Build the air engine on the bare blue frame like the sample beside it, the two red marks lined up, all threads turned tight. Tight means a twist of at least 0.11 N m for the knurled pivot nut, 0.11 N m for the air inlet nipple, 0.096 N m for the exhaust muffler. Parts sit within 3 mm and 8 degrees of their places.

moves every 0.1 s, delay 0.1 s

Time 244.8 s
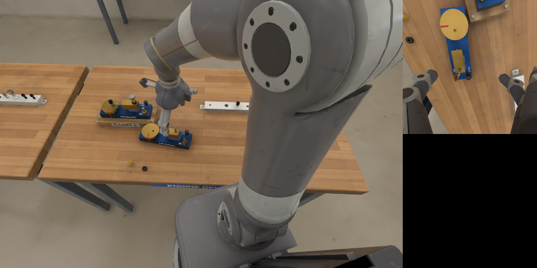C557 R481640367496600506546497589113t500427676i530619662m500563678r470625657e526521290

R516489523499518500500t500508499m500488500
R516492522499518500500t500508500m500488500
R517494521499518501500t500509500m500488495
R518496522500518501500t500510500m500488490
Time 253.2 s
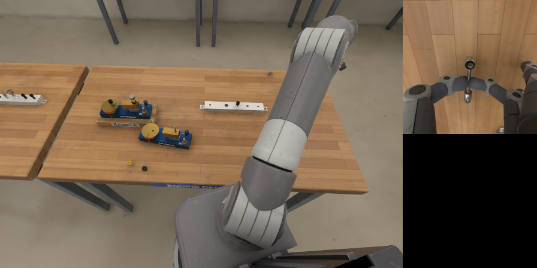C557 R625671425500600500496500400000t500486657i530599674m500508659r470605672e568569351

R451488510500482500500r500496502
R444488510500480500500i500497501e476478495
R440489508499478500500e476478493
R438489506499476500500r500496502e474480492
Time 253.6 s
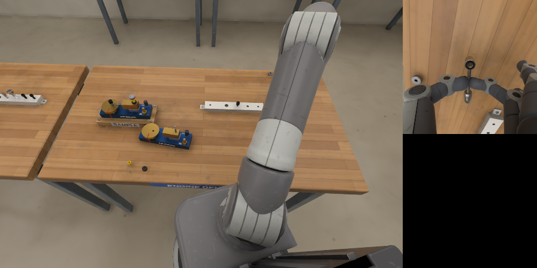C557 R601666429500600500526500404000t500486657i530595676m500508659r470602673e557559349

R437490504500476500500e474481491
R436490501500475500500e476481490
R437490499499475500500r500498501
R437491496499475501500
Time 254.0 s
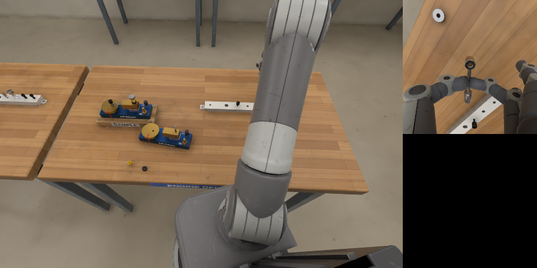C557 R573662430501600500561500421000t500486657i530594676m500508659r470599675e545551345

R437492493500474501500
R438491490500474500500
R438491488499474500500
R438492486499473501500
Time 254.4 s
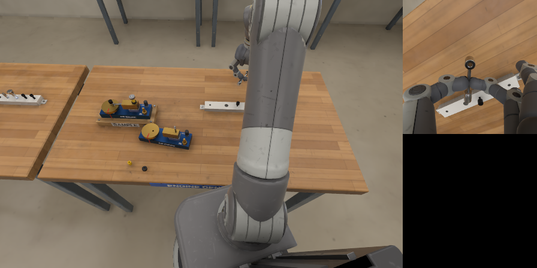C557 R545658426501600500588499452000t500486657i530594676m500508659r470598675e536543338

R439492483500473501500e487487485
R440492479500473500500e488487484
R441493477499472500500
R442493474499472501500
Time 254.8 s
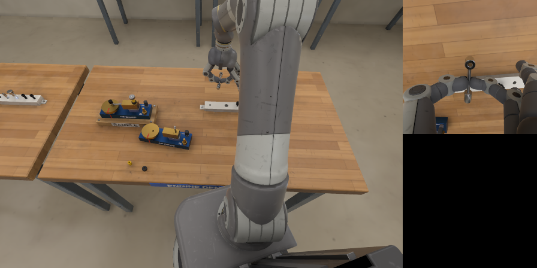C557 R518655417501600500600499493000t500486657i530594676m500508659r470598675e529538331

R443493471500471501500
R445493468500471500500
R446494466499470500500
R448494464499470500500
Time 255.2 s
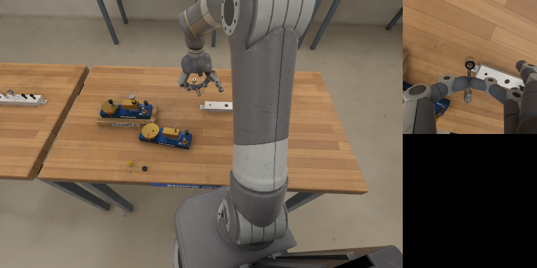C557 R493652403501600500592499538000t500486657i530594676m500508659r470598675e524533323

R451494461499470501500
R454495459499469501500
R457497459500470500500
R462498460500472500500
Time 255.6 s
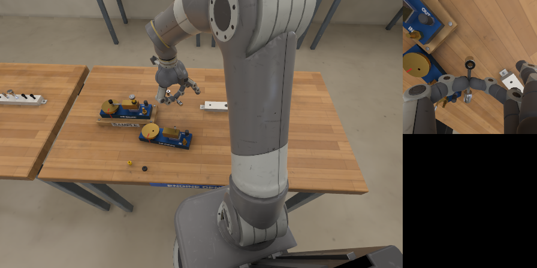C557 R470650383501600501560499580000t500486657i530594676m500508659r470598675e520530315

R467498462499474500500e498496490
R473499466499477500500
R478502471499481501500
R482505475499484501500
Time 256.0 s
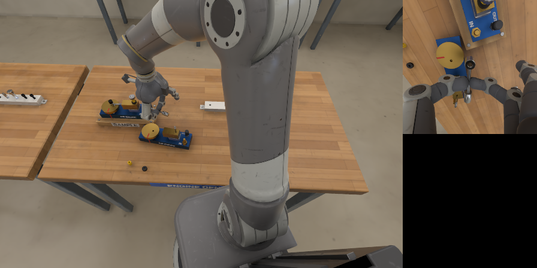C557 R459650370500600501533499594000t500486657i530594676m500508659r470598675e518528311

R488508480499488500500
R493507488500493500500
R497503495500497500500
hold
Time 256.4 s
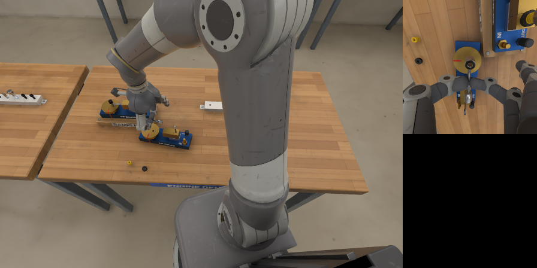C557 R455653364501600500521499598000t500486657i530594676m500508659r470598675e517528310

R500499501499500501500
hold
hold
R497508499499500499500
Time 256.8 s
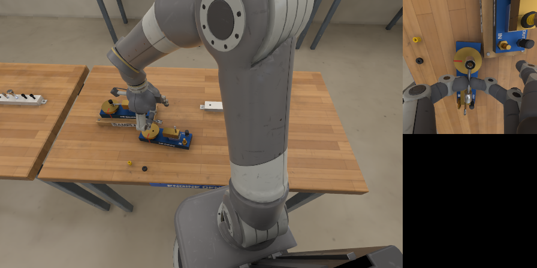C557 R455652364500600500521500598000t500486657i530594676m500508659r470598675e517528311

R494517498498499498500
R494520498498498498500
R496519499498499499500
R498516499
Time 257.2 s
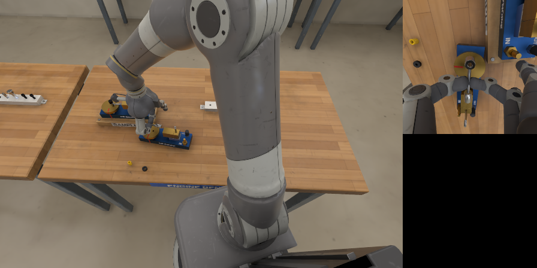C557 R453661363503600496519503598000t500486657i530594676m500508659r470598675e513532317

R499514500
R498512499
R498510499
R500506499
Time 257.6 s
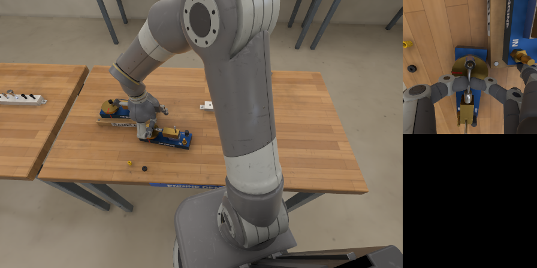C557 R453666363502600496521503598000t500486657i530596675m500508659r470598675e512533320

R501504499
R503502499
R504501499
R505500499
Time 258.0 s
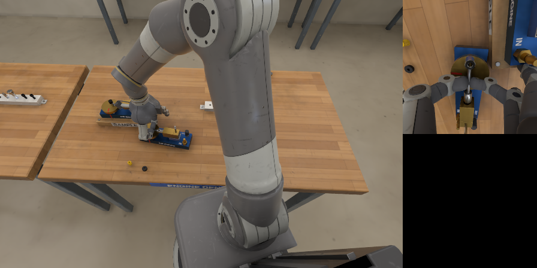C557 R454667363502600497519503598000t500486657i530596675m500508659r470598675e512533320

R505500499
R505500499
R505500499
hold
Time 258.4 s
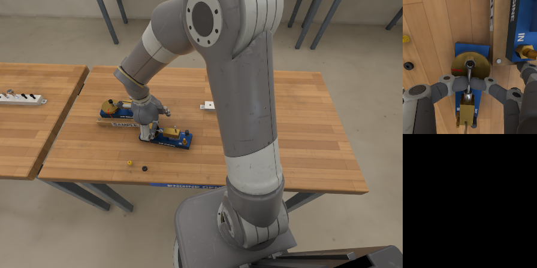C557 R456667362502600497519503598000t500486657i530596675m500508659r470598675e513533319

hold
hold
R502501500499499500500t500504498i500499500m500493497
R502501500499498500500t500501500i500500501m500499500
R502500500500500500500t500498500i500500501m500501500
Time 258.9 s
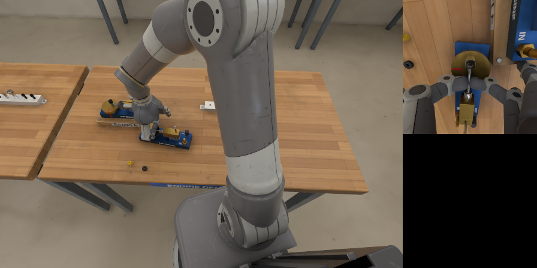C557 R456667362502600496518503598000t500486657i530596675m500509660r470598675e513533319

R502499500t500497500i500499500m500502499
R501496500499501500500t500496500i500501499m500503499
R500491500t500491501i500508495m500510500r500508496
R500485500t500494500i500518490r500516491
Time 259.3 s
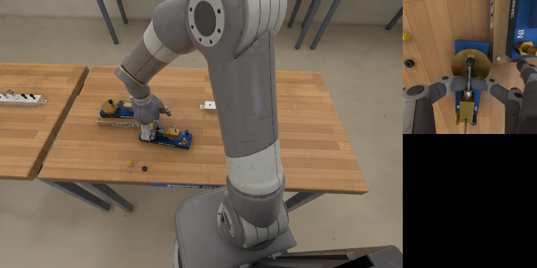C557 R456665362502600496519503598009t500481658i530598674m500513659r470599675e514532318

R500483499t500496500i500520488r500520487
R500489500i500518488r500515489
Ri500512491r500510492
Ri500507494r500509492
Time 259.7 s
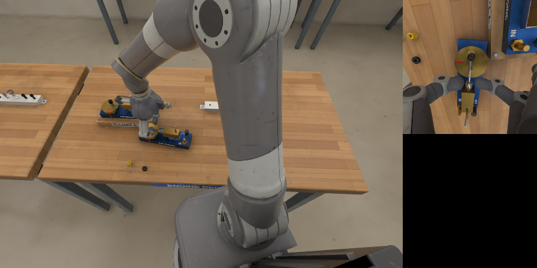C557 R457660362502600496519504598020t500477657i530621660m500520660r470619662e515530315

Ri500504496r500508493
Rt500500501i500502498m500501501r500504497
Rt500492509i500497503m500508508r500503497
Rt500473519i500486511m500530518
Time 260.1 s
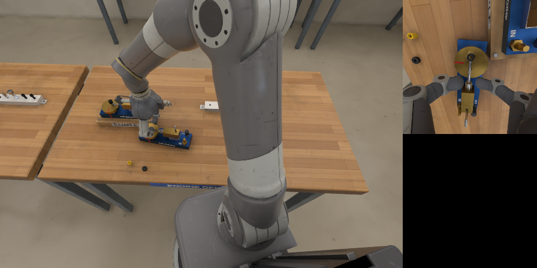C557 R456660362502600496519504598023t500476660i530623658m500522662r470623659e515530316

Rt500447520i500474517m500547519
Rt500445512i500471517m500555511r500501499
Rt500454501m500538502
Rm500521498
